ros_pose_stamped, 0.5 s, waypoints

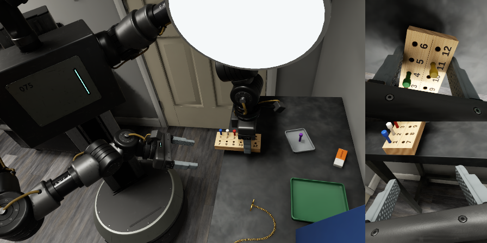R 424 266 47, 38 80 -47, 90 -43 0, 82. L 490 435 43, 0 0 -100, 72 -69 0, 60. Camera 879 117 654, -69 23 -69, 48 85 -20
right_pose: {position: {x: 0.4237, y: 0.2656, z: 0.0475}, orientation: {x: -0.724, y: -0.460, z: -0.435, w: 0.274}}
right_gripper: {position: 0.0816}
left_pose: {position: {x: 0.4901, y: 0.4352, z: 0.0431}, orientation: {x: -0.920, y: -0.392, z: -0.001, w: 0.001}}
left_gripper: {position: 0.0595}

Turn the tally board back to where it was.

right_pose: {position: {x: 0.4223, y: 0.2631, z: 0.0474}, orientation: {x: -0.722, y: -0.462, z: -0.434, w: 0.276}}
left_pose: {position: {x: 0.4721, y: 0.4607, z: 0.0437}, orientation: {x: -0.996, y: -0.091, z: 0.000, w: 0.001}}
left_gripper: {position: 0.0485}
